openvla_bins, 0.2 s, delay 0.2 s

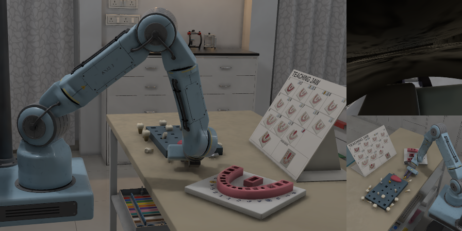R 55 133 1547, -9 33 94, -100 -1 -9, 19. Base. Camera 494, 3 -97 -23

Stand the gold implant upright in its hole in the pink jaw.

128 128 128 129 128 127 33 128 128 128
